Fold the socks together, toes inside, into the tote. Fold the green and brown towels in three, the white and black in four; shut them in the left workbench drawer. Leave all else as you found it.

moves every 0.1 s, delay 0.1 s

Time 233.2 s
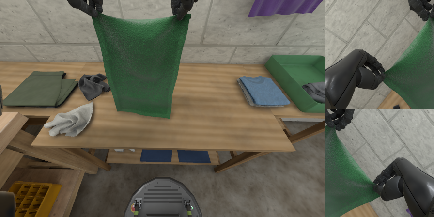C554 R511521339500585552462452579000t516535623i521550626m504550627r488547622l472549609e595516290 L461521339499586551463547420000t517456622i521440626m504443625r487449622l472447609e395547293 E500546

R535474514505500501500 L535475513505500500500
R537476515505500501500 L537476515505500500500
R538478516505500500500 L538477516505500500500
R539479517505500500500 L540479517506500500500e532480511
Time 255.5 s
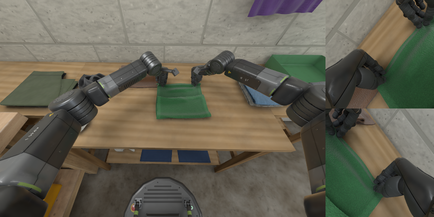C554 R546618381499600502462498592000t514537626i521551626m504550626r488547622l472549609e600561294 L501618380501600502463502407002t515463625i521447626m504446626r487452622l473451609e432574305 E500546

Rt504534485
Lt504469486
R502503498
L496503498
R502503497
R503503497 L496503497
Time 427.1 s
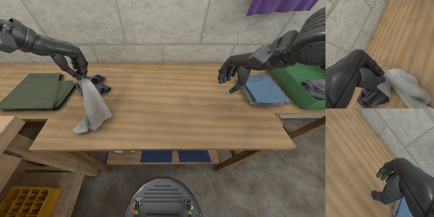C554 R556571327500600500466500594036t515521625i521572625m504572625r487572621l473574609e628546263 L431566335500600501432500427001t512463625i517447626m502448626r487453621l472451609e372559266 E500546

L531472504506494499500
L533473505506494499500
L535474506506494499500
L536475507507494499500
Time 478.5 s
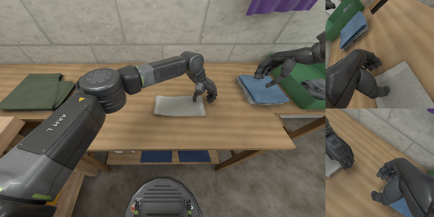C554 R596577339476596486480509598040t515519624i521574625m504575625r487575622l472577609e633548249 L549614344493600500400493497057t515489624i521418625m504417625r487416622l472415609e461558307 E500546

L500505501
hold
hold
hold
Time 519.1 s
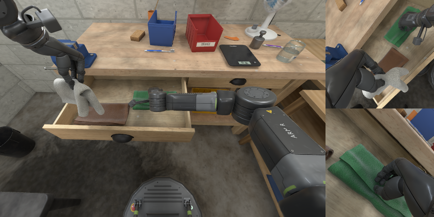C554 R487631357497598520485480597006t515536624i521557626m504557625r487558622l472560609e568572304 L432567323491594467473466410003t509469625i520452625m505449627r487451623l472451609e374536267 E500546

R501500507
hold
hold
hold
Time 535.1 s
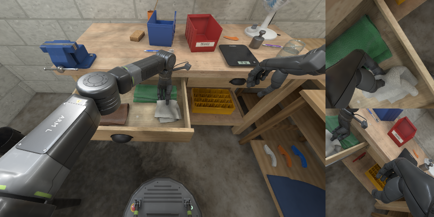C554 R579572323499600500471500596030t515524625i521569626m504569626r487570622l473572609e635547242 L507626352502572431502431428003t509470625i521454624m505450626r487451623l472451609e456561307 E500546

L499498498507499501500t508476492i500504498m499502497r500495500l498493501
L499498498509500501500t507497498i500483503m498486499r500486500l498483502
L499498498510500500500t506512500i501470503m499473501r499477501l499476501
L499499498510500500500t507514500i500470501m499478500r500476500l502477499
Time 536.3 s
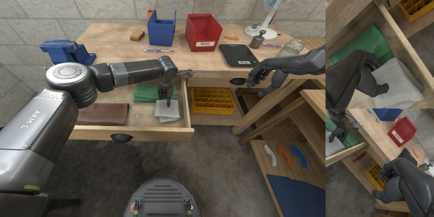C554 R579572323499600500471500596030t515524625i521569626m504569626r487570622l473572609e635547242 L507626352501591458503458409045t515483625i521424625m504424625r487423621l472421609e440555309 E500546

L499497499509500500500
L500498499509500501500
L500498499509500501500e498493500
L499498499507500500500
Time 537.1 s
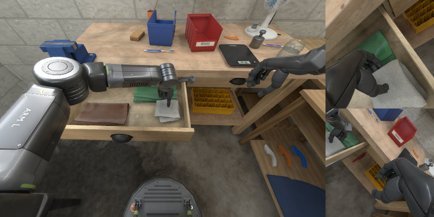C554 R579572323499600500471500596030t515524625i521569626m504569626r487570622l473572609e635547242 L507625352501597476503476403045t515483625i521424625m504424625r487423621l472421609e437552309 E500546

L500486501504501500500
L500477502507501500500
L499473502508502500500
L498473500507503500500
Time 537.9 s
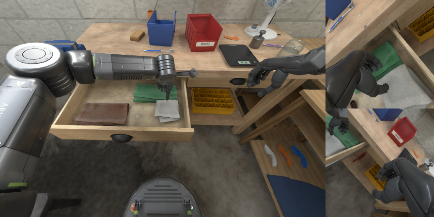C554 R579572323499600500471500596030t515524625i521569626m504569626r487570622l473572609e635547242 L505611354500599489497489401045t515483625i521424625m504424625r487423621l472421609e432543308 E500546

L476479495504505499500
L471481494503504500500
L470482493503504500500
L474486494503504500500e472490489
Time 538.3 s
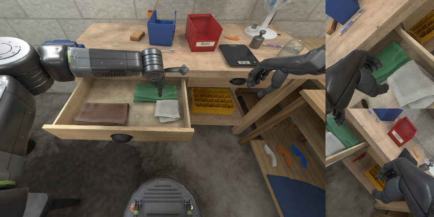C554 R579572323499600500471500596030t515524625i521569626m504569626r487570622l473572609e635547242 L496603352499600494491494401045t515483625i521424625m504424625r487423621l472421609e421539305 E500546

L480491495
L488495497501502500500
hold
hold
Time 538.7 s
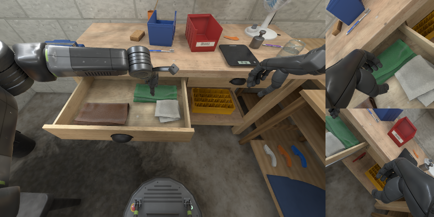C554 R579572323499600500471500596030t515524625i521569626m504569626r487570622l473572609e635547242 L490600351500600496488496401045t515483625i521424625m504424625r487423621l472421609e413537302 E500546

hold
L496499499501503501500t500494500i500504501m500504501r500505500l500504500
L492499500501508501500
L487499501502513502500i500505500m500505500r500505500l500504500
L484500502502516503500t500496500i500506500m500505500r500505500l500504500
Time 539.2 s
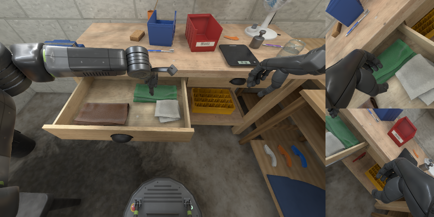C554 R579572323499600500471500596030t515524625i521569626m504569626r487570622l473572609e635547242 L488600351498600497483497401038t515479625i521426626m504426626r487426621l472424609e411537301 E500546

L483501502503518503500t501493499i500506499m500503499l500504500
L484502503503518503500t500498500i500503500m500502500r500501500l500501500
L484502503503518503500t500494499i500504499m500502500r500501500l500502500
L485502504503518503500t499501500i500499500m500501500e485500491
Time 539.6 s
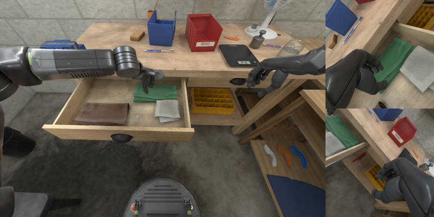C554 R579572323499600500471500596030t515524625i521569626m504569626r487570622l473572609e635547242 L483601353494600501462499408027t516473624i521432625m504431625r487431621l472428609e404538298 E500546

L485502504503519503500t500501500
L486502504503519503500
L486503505503518503500
L487504505503518503500
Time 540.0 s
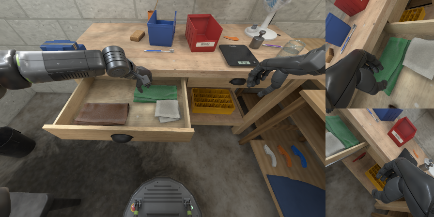C554 R579572323499600500471500596030t515524625i521569626m504569626r487570622l473572609e635547242 L477602355491599507440500420027t515474624i521432625m504432625r487431621l472429609e399539295 E500546

L487504505503518503500
L488505505504519503500
L488505506504518502500
L489506506504518502500e494506496
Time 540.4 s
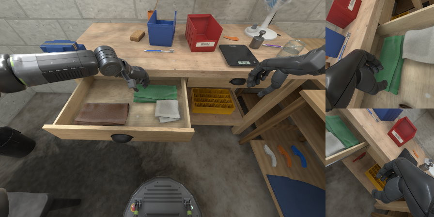C554 R579572323499600500471500596030t515524625i521569626m504569626r487570622l473572609e635547242 L473604357489599513423500437028t515474624i521432625m504432625r487431621l472429609e395541293 E500546

L488508507505518502500e495508497
L489510507505519502500e496511498
L489512508505519501500
L490513508504519501500
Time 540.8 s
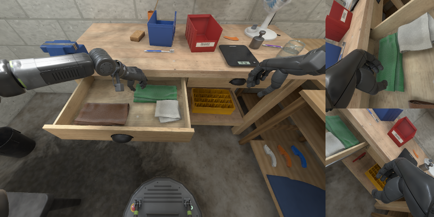C554 R579572323499600500471500596030t515524625i521569626m504569626r487570622l473572609e635547242 L469607361491597521410501457028t515474624i521432625m504432625r487431621l472429609e393544292 E500546

L490514509505518501500
L491515509505518502500
L491516510505519502500
L492516510504518502500
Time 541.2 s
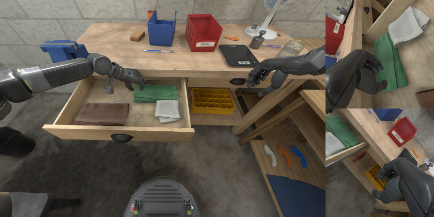C554 R579572323499600500471500596030t515524625i521569626m504569626r487570622l473572609e635547242 L465613364495596528402501480028t515474624i521432625m504432625r487431621l472429609e393552292 E500546

L494514508504515501500
L496510506503511501500
L497505503
L499501501501502500500
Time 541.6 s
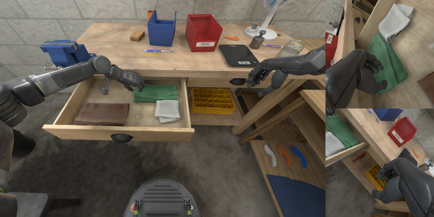C554 R579572323499600500471500596030t515524625i521569626m504569626r487570622l473572609e635547242 L463619368500594533400500500028t515474624i521432625m504432625r487431621l472429609e395559293 E500546

hold
hold
hold
L499502500
L500507502
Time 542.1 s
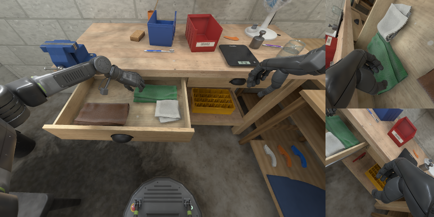C554 R579572323499600500471500596030t515524625i521569626m504569626r487570622l473572609e635547242 L463619369501594534400500502028t515474624i521432625m504432625r487431621l472429609e396559293 E500546

L501512504e507504505
L502515505
L502516506
L503517505
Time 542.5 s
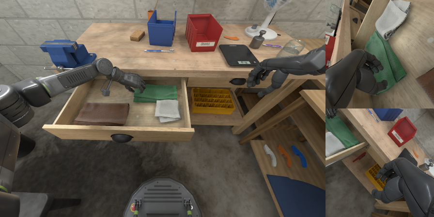C554 R579572323499600500471500596030t515524625i521569626m504569626r487570622l473572609e635547242 L464623370501594534400500502028t515474624i521432625m504432625r487431621l472429609e398561294 E500546

L502513504
L501509502500501501500
L500504501
L500502500
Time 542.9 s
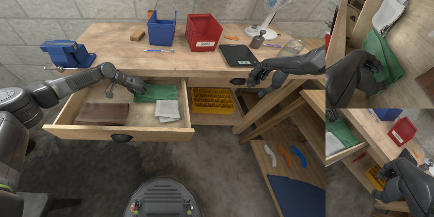C554 R579572323499600500471500596030t515524625i521569626m504569626r487570622l473572609e635547242 L465629372501594534400500502028t515474624i521432625m504432625r487431621l472429609e401564295 E500546

hold
hold
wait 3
L499500499
L499501499
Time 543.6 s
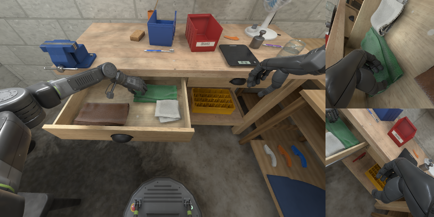C554 R579572323499600500471500596030t515524625i521569626m504569626r487570622l473572609e635547242 L465630372500594534400499503028t515474624i521432625m504432625r487431621l472429609e401565296 E500546

L499502499
hold
hold
L500500499
Lt500501500i501500500
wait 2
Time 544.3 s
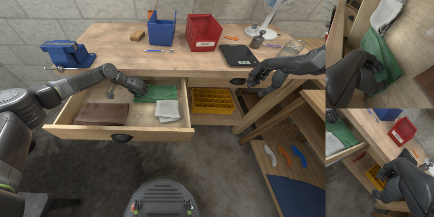C554 R579572323499600500471500596030t515524625i521569626m504569626r487570622l473572609e635547242 L465631372500594534400499503028t515475624i521432625m504432625r487431621l472429609e401565296 E500546

hold
L499500499
hold
hold
L499500499
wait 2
Lt500496500i500504500m500505500r500505500l500506500
L500500499
Lt500496500i500504500
L500501500t500496500i500505500m500505500r500505500l501506500
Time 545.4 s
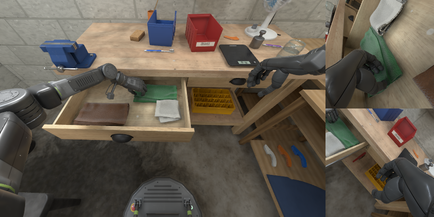C554 R579572323499600500471500596030t515524625i521569626m504569626r487570622l473572609e635547242 L465631372500594534400499503023t515473624i521434625m504435625r487435621l472434610e401565296 E500546

Lt500496500i500505500m500505500r500505500l501506500
Lt500496500i500505500m500505500r500505500l500506500
L499500499t500495500i500506500m500505500r500505500l500506500
Lt500495500i500507500m500505500r500505500l500506500
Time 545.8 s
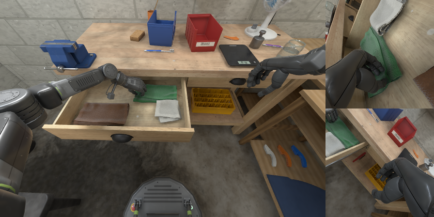C554 R579572323499600500471500596030t515524625i521569626m504569626r487570622l473572609e635547242 L465631372500594534400499503016t515469625i521438626m504440625r487440621l473440610e402566296 E500546

Lt500494500i500507499m500505500r500505500l500506500
Lt500494500i500509499m500505500r500505500l500506500
Lt501493500i500509499m500505500r500505500l500505500
Lt501492499i500503499m500506500r500505500
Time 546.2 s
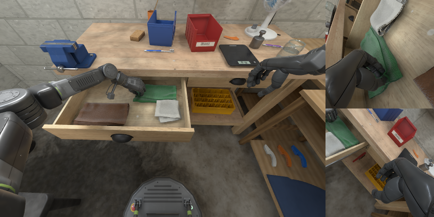C554 R579572323499600500471500596030t515524625i521569626m504569626r487570622l473572609e635547242 L465631372500594534400499503007t514466625i521442626m504446626r487446622l472447610e402565296 E500546

Lt501495498m500506499r500505500
Lt501488497i499509497m500503498
L498500500t502478492i499516495m501505496
Lt504468487i498521493m501508495
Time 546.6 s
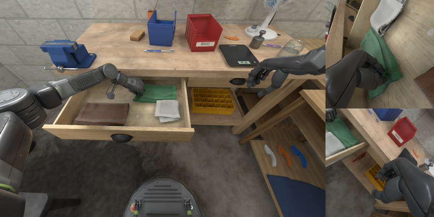C554 R579572323499600500471500596030t515524625i521569626m504569626r487570622l473572609e635547242 L465631372500594534400499503004t514465625i521443626m503449627r487452622l472451610e402565296 E500546

Lt504467485i498521492
L499501499
L500501499
hold
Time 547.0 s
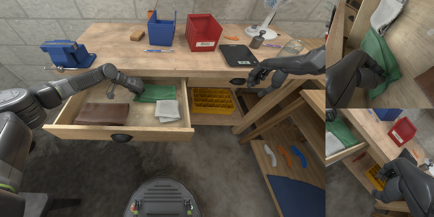C554 R579572323499600500471500596030t515524625i521569626m504569626r487570622l473572609e635547242 L465631372500594534400499503000t513462625i518446627m503448626r487453622l472451610e402565296 E500546

L501500500m501509495
L501500500
L501500500
L501500500
L502500499
hold
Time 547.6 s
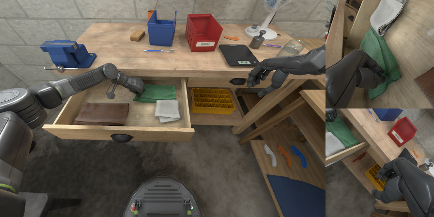C554 R579572323499600500471500596030t515524625i521569626m504569626r487570622l473572609e635547242 L465631372500594534400499503000t513462625i518446626m503448626r487453622l472451610e402565296 E500546

L502500499
hold
hold
L501500500
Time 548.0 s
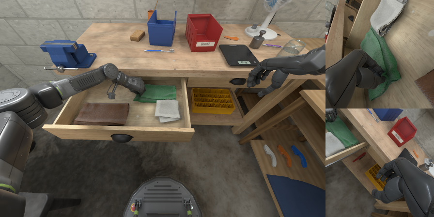C554 R579572323499600500471500596030t515524625i521569626m504569626r487570622l473572609e635547242 L466631372500594534400499503000t513462625i518446626m503448626r487453622l472451610e402565296 E500546

L502500499
L502500499
hold
hold
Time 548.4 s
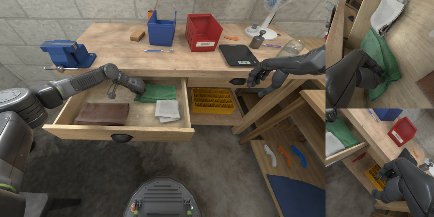C554 R579572323499600500471500596030t515524625i521569626m504569626r487570622l473572609e635547242 L466631372500594534400499502000t513462625i518446626m503448626r487453622l472451610e402565296 E500546

L500498499
L500496499
L500494498501500499500
L499492498
L498490498
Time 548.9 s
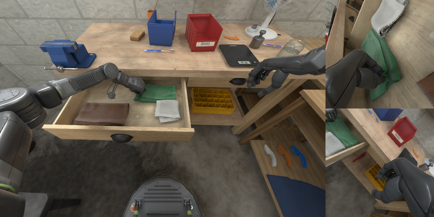C554 R579572323499600500471500596030t515524625i521569626m504569626r487570622l473572609e635547242 L466629372501594534400500503000t513462625i518446627m503448626r487453622l472451610e402565296 E500546

L498489498500499499500
L498491498
L498494499
hold
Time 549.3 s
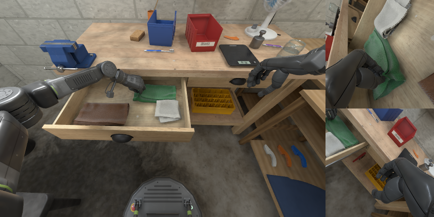C554 R579572323499600500471500596030t515524625i521569626m504569626r487570622l473572609e635547242 L466626371501594534400500502000t513462625i518446627m503448626r487453622l472451610e400564295 E500546

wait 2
L499499497
L499498494
L498498492
L497498491
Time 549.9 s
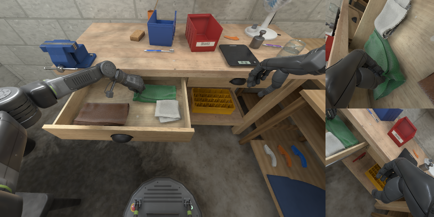C554 R579572323499600500471500596030t515524625i521569626m504569626r487570622l473572609e635547242 L466626371501594534400501502000t513462625i518446627m503448626r487453622l472451610e399563295 E500546

L496498490
L497498489500501501500
L498498491
L498499494
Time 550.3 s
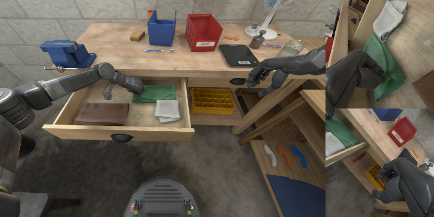C554 R579572323499600500471500596030t515524625i521569626m504569626r487570622l473572609e635547242 L465625367501594534400500502000t513462625i518446627m503448626r487453622l472451610e396562293 E500546

L498499497
L499499498
hold
hold
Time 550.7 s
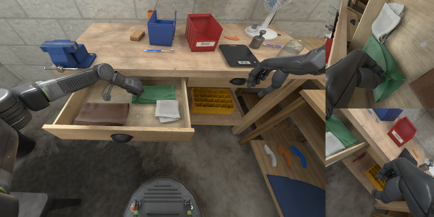C554 R579572323499600500471500596030t515524625i521569626m504569626r487570622l473572609e635547242 L465625366501594534400500503000t513462625i518446627m503448626r487453622l472451610e395562292 E500546

L501502499
L503505499
L504508499
L503507500500499499500
L501505499
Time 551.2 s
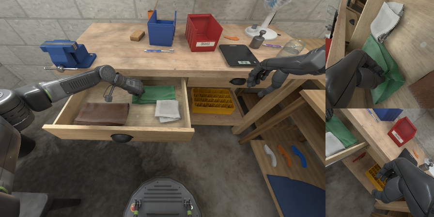C554 R579572323499600500471500596030t515524625i521569626m504569626r487570622l473572609e635547242 L466628366501594534400500503000t513462625i518446627m503448626r487453622l472451610e396563293 E500546

hold
L500499499
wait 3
L499499499t506469486
L498499499t504479491i502512495m501502497r500494501l499495501
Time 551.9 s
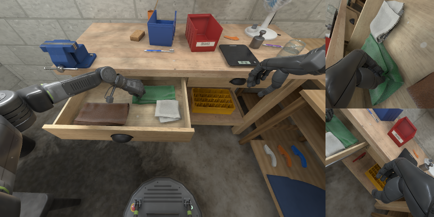C554 R579572323499600500471500596030t515524625i521569626m504569626r487570622l473572609e635547242 L466629366501594534400500502000t513462625i518446627m503448626r487453622l472451610e397564293 E500546

Lt503500498i502495499m501489500r499486501l498487501
L498500499t502515499i502484499m501486499r499478500l499480500
L498500500t502519500i501482500m501482500r500484500l501479499
Lt501519500i501484499r501491499l502487499
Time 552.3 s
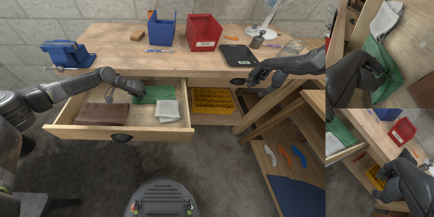C554 R579572323499600500471500596030t515524625i521569626m504569626r487570622l473572609e635547242 L466629366501594534400500502016t515468624i520437626m504437625r486436622l471436610e396564293 E500546

L498499500500501500500t500508500i501494499r501494499l502493499
L498499499t500501500
Li500501500r500496500
L498499499
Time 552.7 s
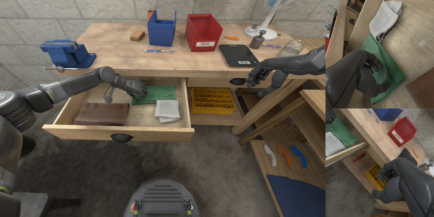C554 R579572323499600500471500596030t515524625i521569626m504569626r487570622l473572609e635547242 L465629366501594534400500503038t515480624i521427625m504427625r487428621l473425609e396565292 E500546

L498499499
L497499499i500501500
Le500496501
L498499499
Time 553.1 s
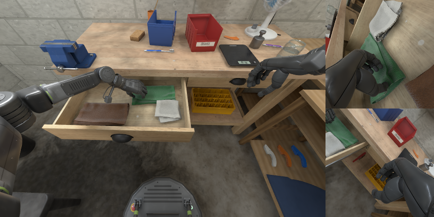C554 R579572323499600500471500596030t515524625i521569626m504569626r487570622l473572609e635547242 L464629366501594534400500503037t515479624i521427625m504427625r487427622l473425609e396565292 E500546

hold
L498499499
hold
hold
